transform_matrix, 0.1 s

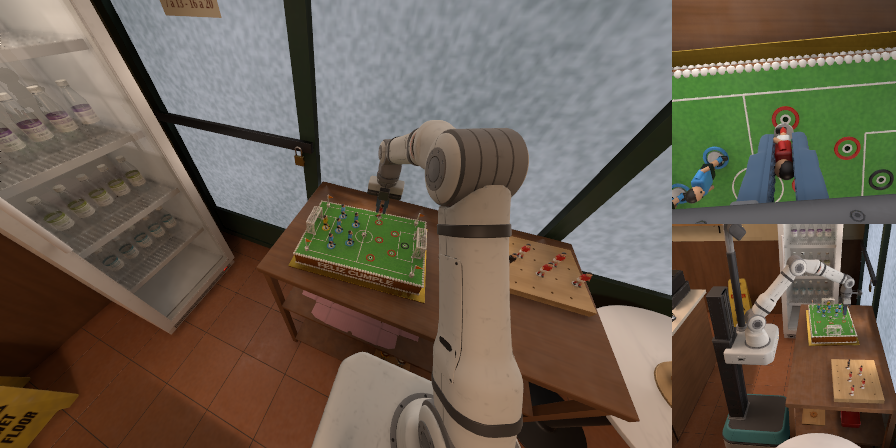R 610 258 130, 0 0 -100, 10 -100 0, 12. Base. Camera -2 181 679, 64 26 -72, 38 -92 0
matrix: 0.995 0.097 -0.005 0.610 0.097 -0.995 0.004 0.258 -0.005 -0.004 -1.000 0.130; gripper: 0.012
base: 0.000 0.000 0.000

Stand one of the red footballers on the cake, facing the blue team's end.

matrix: 0.995 0.098 -0.005 0.610 0.098 -0.995 0.004 0.257 -0.005 -0.004 -1.000 0.127; gripper: 0.009
